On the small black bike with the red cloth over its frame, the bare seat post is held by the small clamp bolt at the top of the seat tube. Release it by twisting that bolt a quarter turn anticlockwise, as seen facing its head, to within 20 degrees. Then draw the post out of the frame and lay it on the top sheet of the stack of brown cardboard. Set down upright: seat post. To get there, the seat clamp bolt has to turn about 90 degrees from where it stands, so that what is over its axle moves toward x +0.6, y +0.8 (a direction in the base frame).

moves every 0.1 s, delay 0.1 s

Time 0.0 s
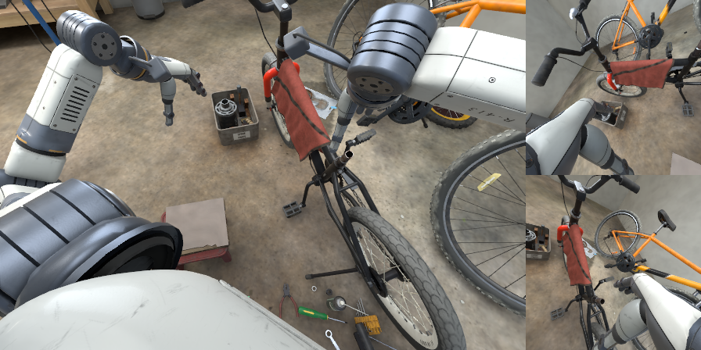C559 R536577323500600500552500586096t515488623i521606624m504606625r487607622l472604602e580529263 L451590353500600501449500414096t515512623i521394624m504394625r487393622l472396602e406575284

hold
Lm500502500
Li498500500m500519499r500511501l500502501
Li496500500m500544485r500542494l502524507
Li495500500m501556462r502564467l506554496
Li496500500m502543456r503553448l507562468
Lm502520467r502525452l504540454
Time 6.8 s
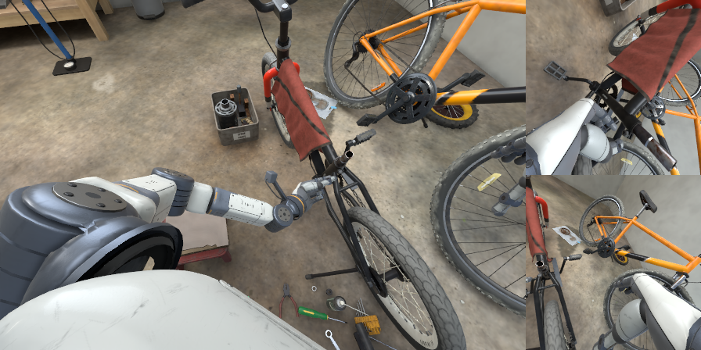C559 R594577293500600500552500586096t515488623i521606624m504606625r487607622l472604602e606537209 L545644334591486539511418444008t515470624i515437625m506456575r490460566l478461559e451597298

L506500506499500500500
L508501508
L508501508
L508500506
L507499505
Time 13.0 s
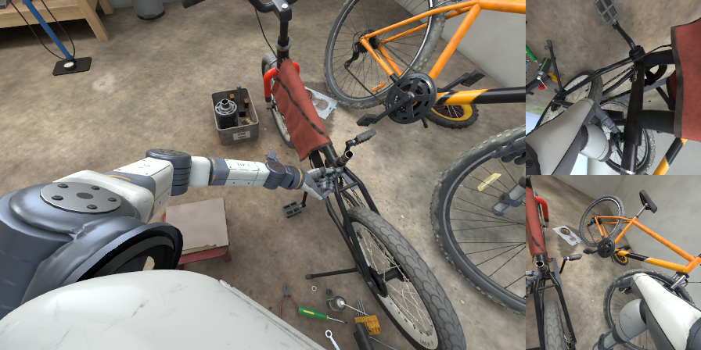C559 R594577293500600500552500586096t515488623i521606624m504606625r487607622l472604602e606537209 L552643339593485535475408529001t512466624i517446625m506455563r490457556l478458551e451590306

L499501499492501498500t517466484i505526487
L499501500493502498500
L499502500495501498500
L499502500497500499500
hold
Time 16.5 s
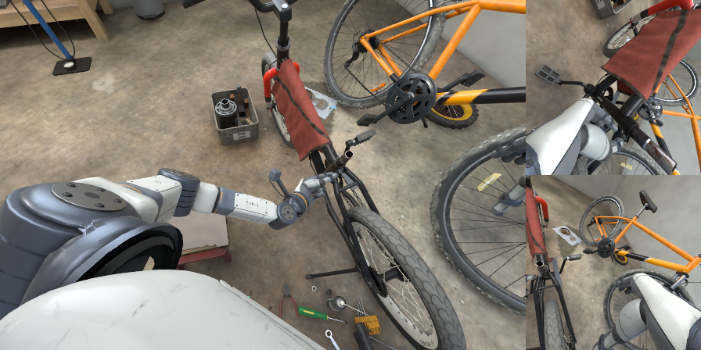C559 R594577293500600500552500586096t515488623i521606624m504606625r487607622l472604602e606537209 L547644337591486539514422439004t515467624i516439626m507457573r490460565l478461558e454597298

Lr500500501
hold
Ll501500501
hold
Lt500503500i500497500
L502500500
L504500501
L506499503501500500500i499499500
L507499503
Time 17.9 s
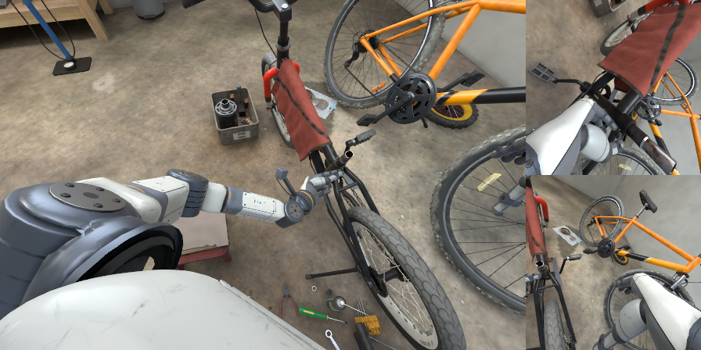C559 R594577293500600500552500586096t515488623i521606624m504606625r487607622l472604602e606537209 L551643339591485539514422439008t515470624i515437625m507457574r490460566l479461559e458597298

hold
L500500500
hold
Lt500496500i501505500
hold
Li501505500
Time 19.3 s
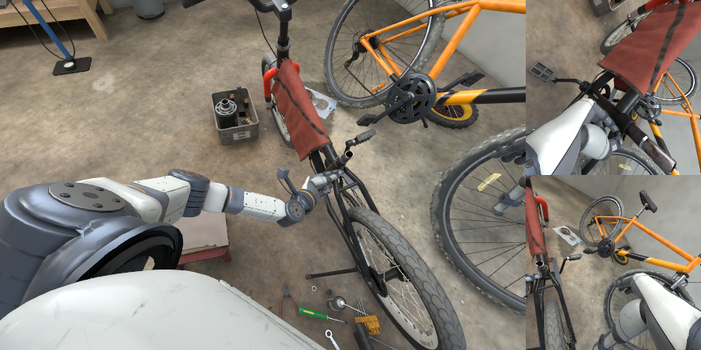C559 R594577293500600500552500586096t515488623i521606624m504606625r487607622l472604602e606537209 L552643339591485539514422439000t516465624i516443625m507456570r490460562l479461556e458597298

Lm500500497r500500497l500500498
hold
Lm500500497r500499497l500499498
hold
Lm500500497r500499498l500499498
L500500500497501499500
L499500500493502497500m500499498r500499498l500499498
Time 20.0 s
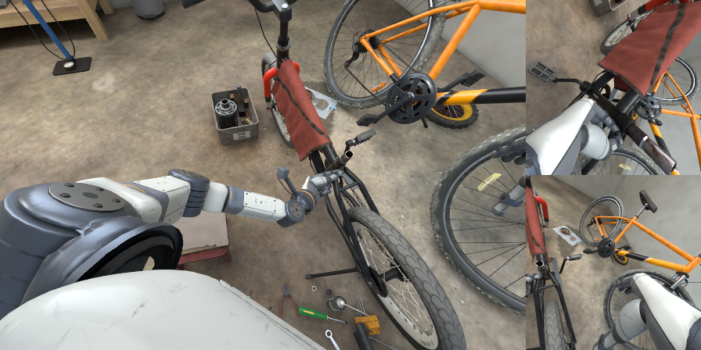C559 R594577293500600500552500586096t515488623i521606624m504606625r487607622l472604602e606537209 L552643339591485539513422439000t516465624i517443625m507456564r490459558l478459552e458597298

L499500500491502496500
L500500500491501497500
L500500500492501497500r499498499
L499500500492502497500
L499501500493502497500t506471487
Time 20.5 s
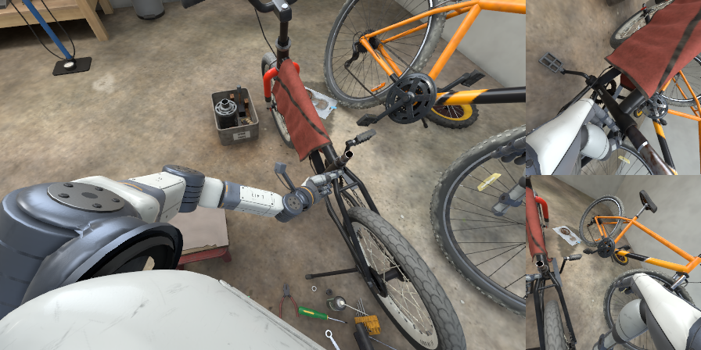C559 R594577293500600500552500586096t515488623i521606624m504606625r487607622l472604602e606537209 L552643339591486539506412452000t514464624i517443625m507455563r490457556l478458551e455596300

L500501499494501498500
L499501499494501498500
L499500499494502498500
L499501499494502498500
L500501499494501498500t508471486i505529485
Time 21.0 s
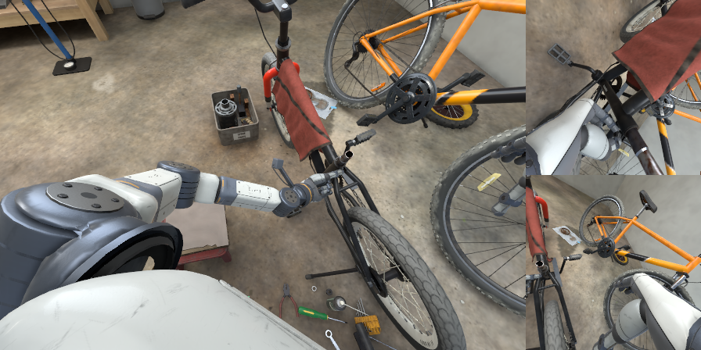C559 R594577293500600500552500586096t515488623i521606624m504606625r487607622l472604602e606537209 L552643339591486538501407463000t512464623i517443625m507455563r490457556l478458551e453594302

L500501499494501498500
L499501499495502498500
L499501499494502498500t510470486i505528485
L500501499494501498500
L500501498494501498500
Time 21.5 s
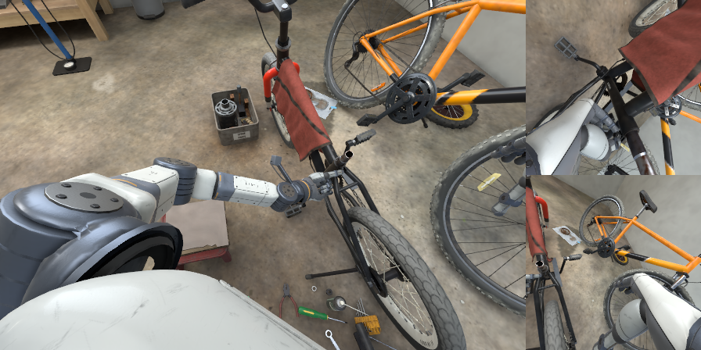C559 R594577293500600500552500586096t515488623i521606624m504606625r487607622l472604602e606537209 L552643339592486537497404473000t511465623i517444625m507455563r490457556l478458551e452593303

L499501498494501498500
L499501499494502498500t512469486i505527486
L499501499494502497500
L499501498494501498500
L499501498494501498500t514470486
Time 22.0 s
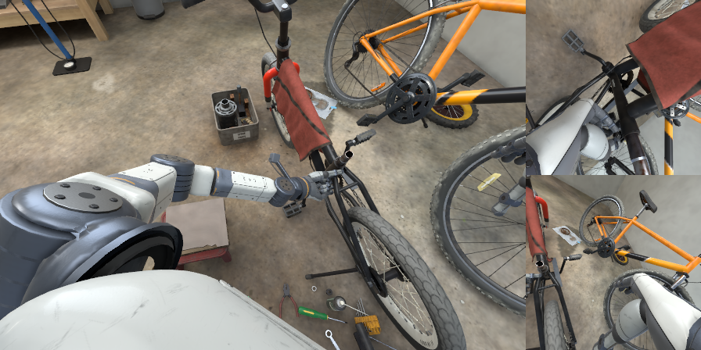C559 R594577293500600500552500586096t515488623i521606624m504606625r487607622l472604602e606537209 L552643339592486537492402483000t511465623i517444625m507455563r490457556l478458551e451592304

L499501498493502497500
L499501498492502497500
L499501498492502498500t514469485
L499501499494502498500
hold
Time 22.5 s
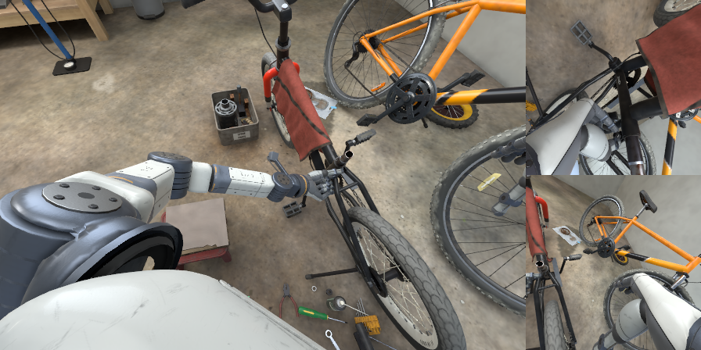C559 R594577293500600500552500586096t515488623i521606624m504606625r487607622l472604602e606537209 L552643339592486536487401495000t511465623i516444625m507455563r490457556l478458551e451591305

hold
L499501499499500500500t515469485i505526487
hold
hold
L499501499
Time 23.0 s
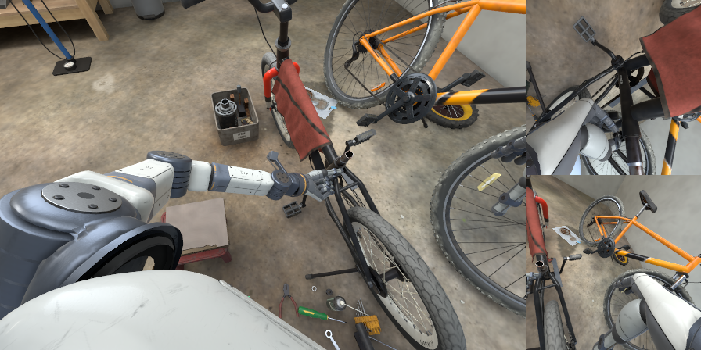C559 R594577293500600500552500586096t515488623i521606624m504606625r487607622l472604602e606537209 L552643339592486536486401498000t512465624i517444625m507455563r490457556l478458551e450591305

hold
hold
hold
hold
Lt514469485
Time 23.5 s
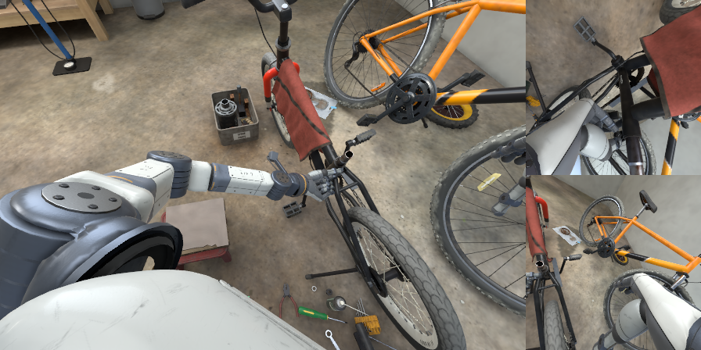C559 R594577293500600500552500586096t515488623i521606624m504606625r487607622l472604602e606537209 L552643339592486536486401498000t514465624i517444625m507455563r490457556l478458551e450591305

hold
hold
hold
L499501500507498503500t509476490i503520491
L499500501514497505500t503491498i501507498
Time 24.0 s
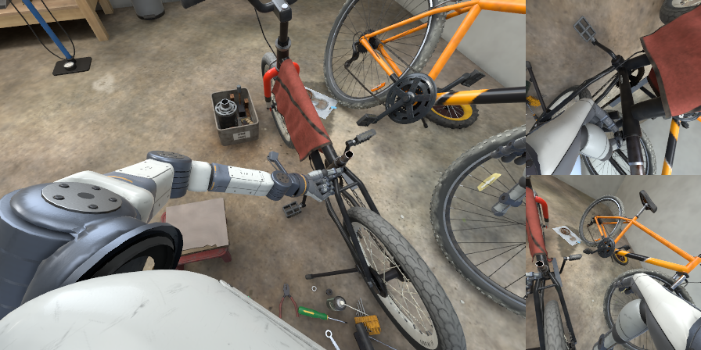C559 R594577293500600500552500586096t515488623i521606624m504606625r487607622l472604602e606537209 L552643339592486536487401496001t516465624i517444625m507455563r490457556l478458551e451591305

L499500501516497506500t499501500i500499500
L498500501516496506500t498502500i498498500
L498500500510497504500
L498500499
L496501498
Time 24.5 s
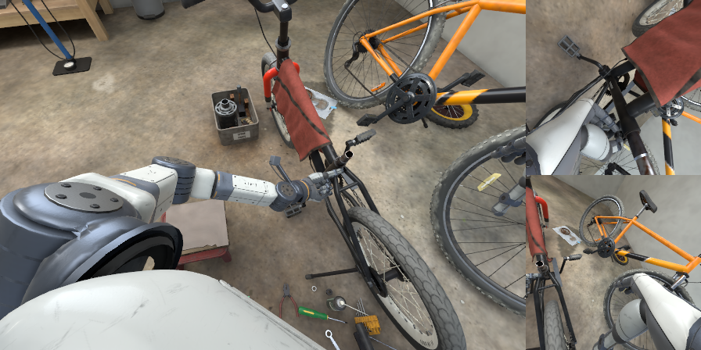C559 R594577293500600500552500586096t515488623i521606624m504606625r487607622l472604602e606537209 L551643339592486538497404472005t515468624i516441626m507455563r490457556l478458551e452593303

L492501497
L489500495
L488498494i500499500m500499503r500502504l500502504
L488497493m500501504l500501503
L488496493t500499500i499499500m499501508r500502507l501502506
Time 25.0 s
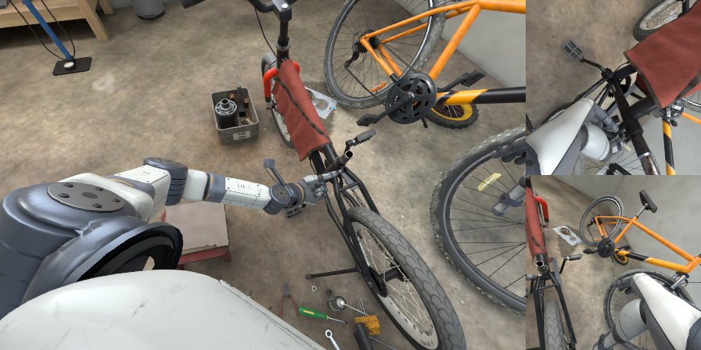C559 R594577293500600500552500586096t515488623i521606624m504606625r487607622l472604602e606537209 L546643336592486538497404472005t515468624i516441625m507455564r490458557l478459552e446593302

L490496494i499499500m499501505r500500504
L494497496m500499504r500500503l500500503
Lm500500502r500500502l500500502
Lm500500502r500500502
L500500500m500500502r500500502
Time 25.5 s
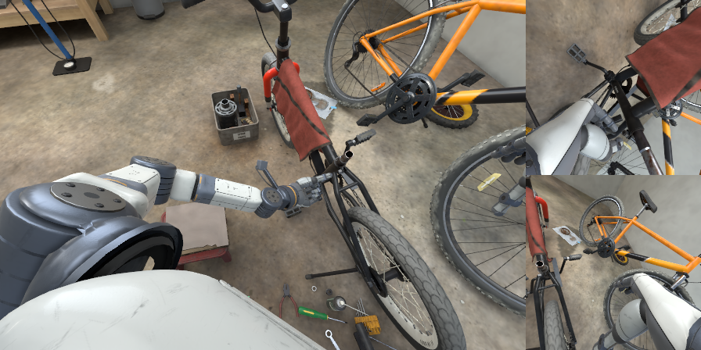C559 R594577293500600500552500586096t515488623i521606624m504606625r487607622l472604602e606537209 L542641334592486538497404472004t515467624i516439625m506456572r490459564l478461558e443592302

Lm500500502r500500502l501500501
hold
Lt499505501i500493501m500500505
Lt499518503i499478503m499498520
Lt499534502i504465502m498478543
Lt500538498i507469499m497451546r500501500l500500501
Lt501529496i507475496m500447531
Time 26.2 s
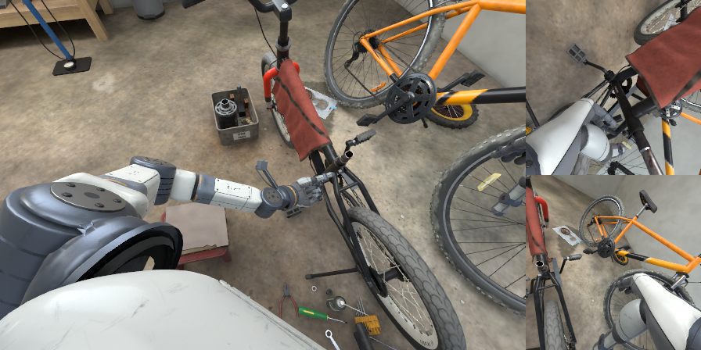C559 R594577293500600500552500586096t515488623i521606624m504606625r487607622l472604602e606537209 L542641334592486538497404472045t514490627i517413628m505448605r490459566l479461559e443592302

Li505486497m502457510
Lm502478500
hold
Lt500494501i501505501m501507500
L500498500499499499500t500489501i500512501m500513500
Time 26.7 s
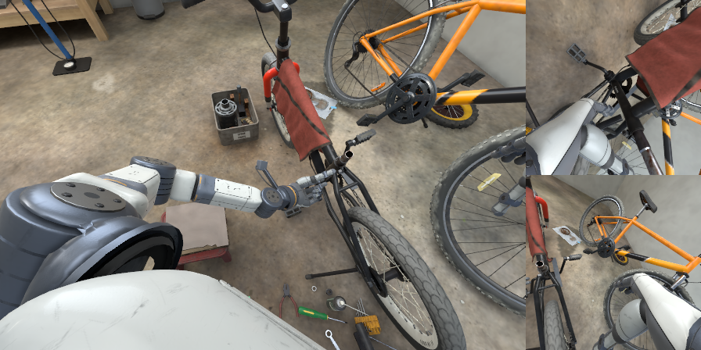C559 R594577293500600500552500586096t515488623i521606624m504606625r487607622l472604602e606537209 L542641334592486538497404472096t515512623i523394624m506394625r490460566l479461560e443592302

L500497499496498499500t500485501i500512501m500513500
L500495499492496499500t500488500m500512500
L501492500489495498500t500488500i500508499m500511500
L502489499485492497500t500494500i500510499m500505500
L502487498482490496500t500494500i500509500m500505500
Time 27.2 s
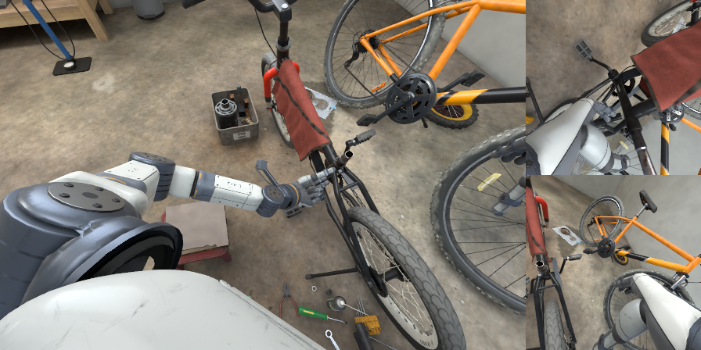C559 R594577293500600500552500586096t515488623i521606624m504606625r487607622l472604602e606537209 L542639334588489546495401486065t515493624i523411626m506415625r490460566l479461560e442589305

L502485498479489495500t500491500i500501501m500504500l500500499
L502482499476487495500t500498500i500502500m500502500l500501500
L502481499475487495500t500491499i500506499m500504499r500500499l500500499
L503482498475487495500t500503500i500502499m500499500r500500501l501500500
L503482499475487495500
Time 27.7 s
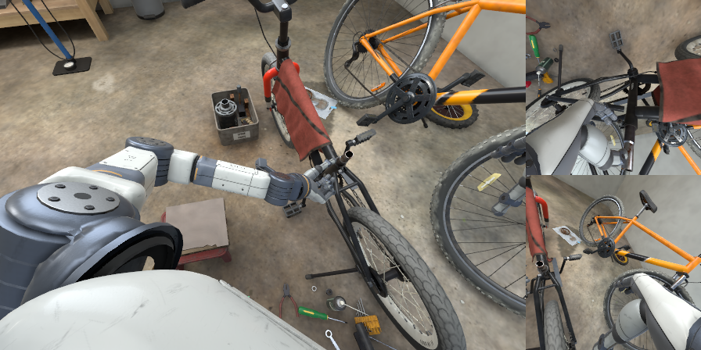C559 R594577293500600500552500586096t515488623i521606624m504606625r487607622l472604602e606537209 L543630334575506566485405526050t515484624i523420625m506419625r490460565l478461559e443584310

L503482499475487495500r500500501
L502482499475487495500
L502481500475487494500
L503482501476486495500
L504483501476486496500
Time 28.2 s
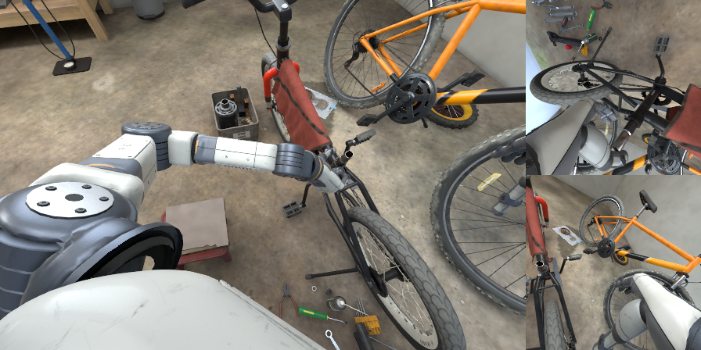C559 R594577293500600500552500586096t515488623i521606624m504606625r487607622l472604602e606537209 L544621333559533574464429560056t515489625i523418625m506417625r490460566l479461559e445579314

L506484501476485498500
L506487502477485500500
L508488502478484501500
L509490503478483503500
L510492504478483505500
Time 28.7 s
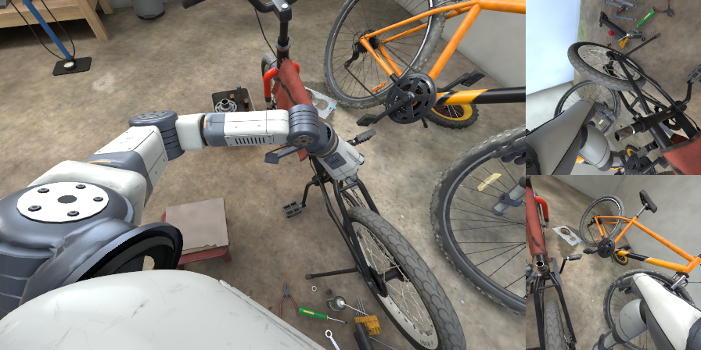C559 R594577293500600500552500586096t515488623i521606624m504606625r487607622l472604602e606537209 L547614334539564567443459572056t515489625i523418625m506417625r490460566l479461559e453576317

L511492505479482506500
L511493505480483506500
L510495505482485505500
L508497504485487505500
L506500504488490504500
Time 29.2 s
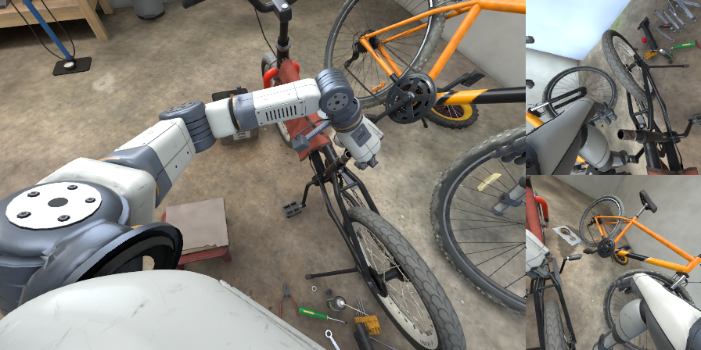C559 R594577293500600499552500586096t515488623i521606624m504606625r487607622l472604602e606537209 L551612335513588545425479563056t515489625i523418625m506417625r490460566l479461559e467573318

L505501504491493503500
L503502503494495502500
L501503502
L501503502
L500503502
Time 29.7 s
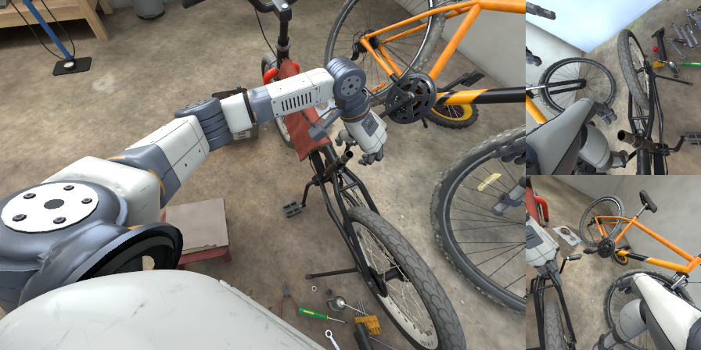C559 R594577293500600500552500586096t515488623i521606624m504606625r487607622l472604602e606537209 L553613336505594534420484558056t515489625i523418625m506417625r490460566l479461559e471572318

L500502501500500500500
hold
hold
L501505500t500494500i500505500m500505500
L502511502500499500500
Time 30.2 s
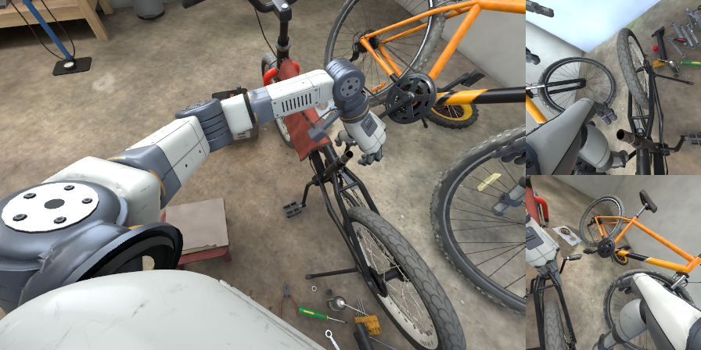C559 R594577293500600500552500586096t515488623i521606624m504606625r487607622l472604602e606537209 L553614337506594534420484558056t515489625i523418625m506417625r490460566l479461559e471573318

L502517505i500505500m500505500
L503521506t500496500i500505500m500505500
L502520506t500496500i500504500m500505500
L501514505i500504500m500505500
L500507502t500496500i500504500m500505500
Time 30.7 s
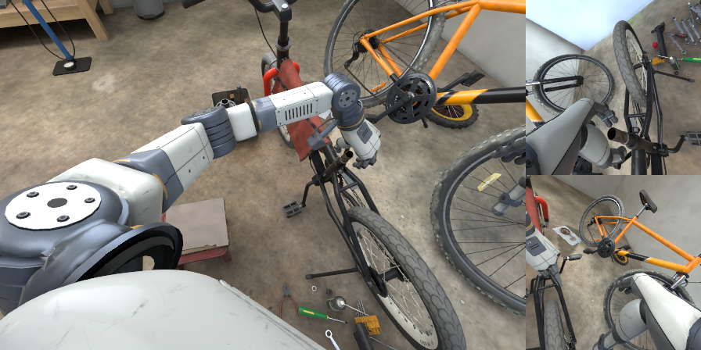C559 R594577293500600500552500586096t515488623i521606624m504606625r487607622l472604602e606537209 L554623340505594534419484557040t516481625i523426625m506426625r490460566l479461559e473575316

Lt499496500i500504500m500505500
Lt499496500i500504500m500505500
Lt500495500i500504500m500505500
Lt500495500i500504500m500505500
Lt500495500i500504500m500505500
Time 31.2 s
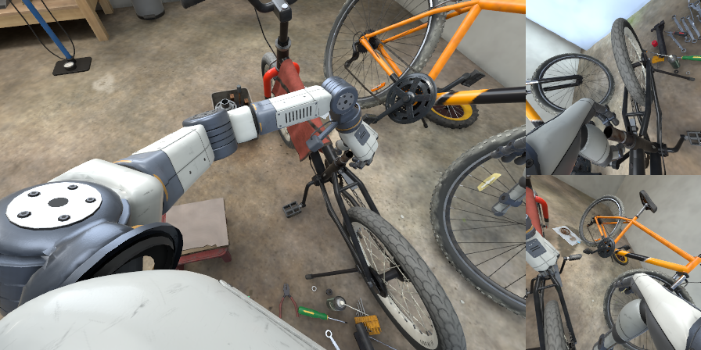C559 R594577293500600500552500586096t515488623i521606624m504606625r487607622l472604602e606537209 L554624340505594534419484557028t515475625i523432625m506433625r490460566l479461559e473576316

Lt500495500i500504500m500505500
Lt500495500i500504500m500505500
Lt500499500i500504500m500505500
Li500504500m500505500
Li500504500m500500499
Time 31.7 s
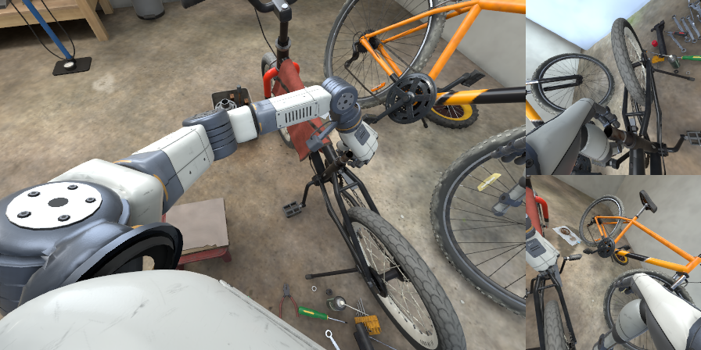C559 R594577293500600500552500586096t515488623i521606624m504606625r487607622l472604602e606537209 L554624340505594534419484557018t515471625i523438625m506439626r490460566l479461559e473576316

Lt500500499i500504500m500499499
Li500504500
Lt500494499i500501500m500503500
Lt501488498i499502499m500506499r500499498l500500498
Lm500505499r500500497
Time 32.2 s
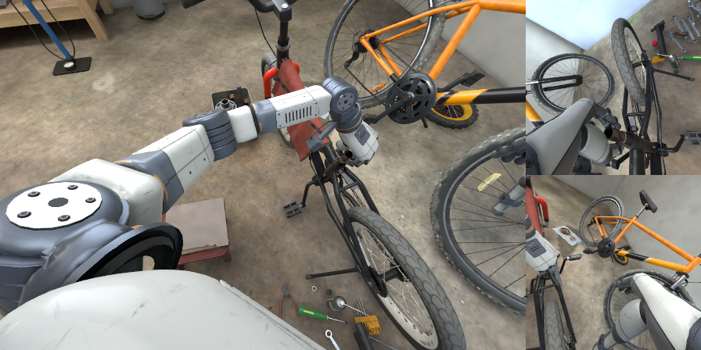C559 R594577293500600500552500586096t515488623i521606624m504606625r487607622l472604602e606537209 L554624340505594534419484557017t515472624i524440626m506440625r490460566l479461559e473576316

Lt501489497i499504498m500505498l501500497
Lt501489497i499505498r500500497
Lm500506497r500500497l501500498
Ll500500498e499495503
Lr500500497l500500498e499489507
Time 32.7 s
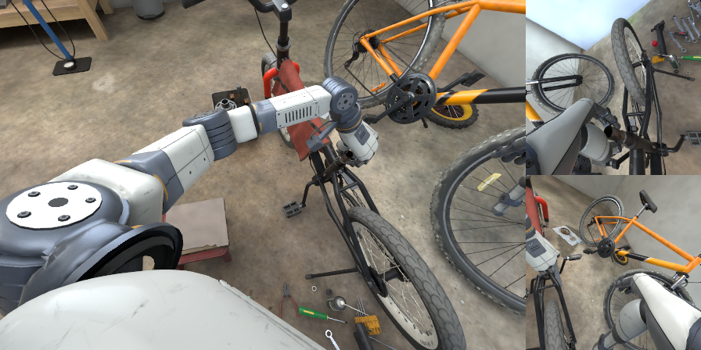C559 R594577293500600500552500586096t515488623i521606624m504606625r487607622l472604602e606537209 L554624340505594534419484557015t515470624i523440625m506441625r490460561l479461555e473575316

L500500501e497487507
Lr500499497l500499498e497487507
Le498488506
L499498500
L499496499r500499498l500499498
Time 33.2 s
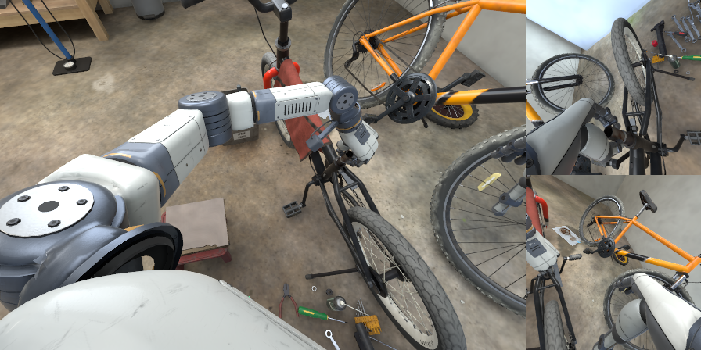C559 R594577293500600499552500586096t515488623i521606624m504606625r487607622l472604602e606537209 L554624340505594534419484557015t515470625i523440625m506441625r490459558l479460553e472569320

L500492497
L500487495t500488497
L499481493r499499499l500499499
L499476492
L499472490t501487496i500506498m499507497r500498499
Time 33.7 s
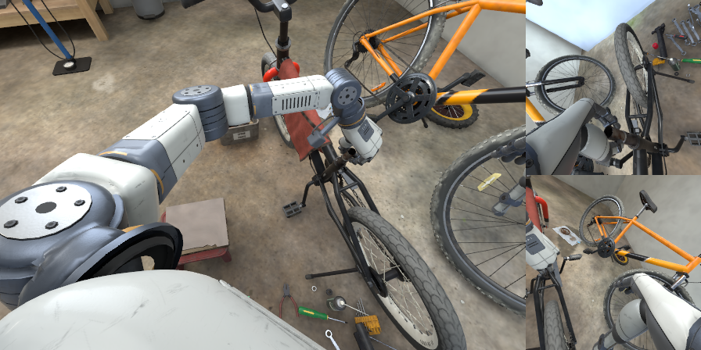C559 R594577293500600500552500586096t515488623i521606624m504606625r487607622l472604602e606537209 L554616337505594534419484557015t515470625i523440625m506440625r490458556l478458551e470566321

L498470489t501486496i499507498m499508497
L498468489t501485496
L498468489t501486496
L498468489e498483505
L498468488
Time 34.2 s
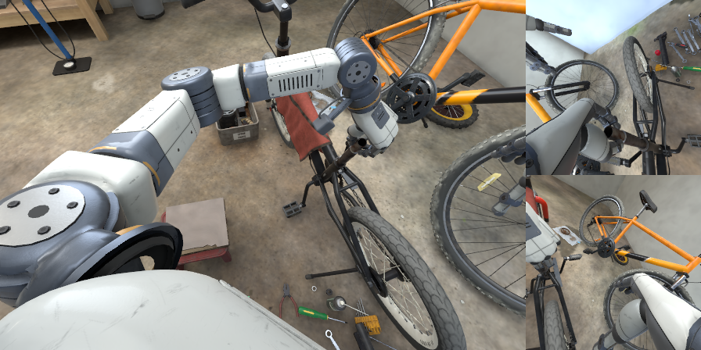C559 R594577293500600499552500586096t515488623i521606624m504606625r487607622l472604602e606537209 L553599331506594534419484557014t515470624i523440625m506441625r490457556l478458551e468559323

L499468488
L499467489
L498468489
L498468488
L497469488
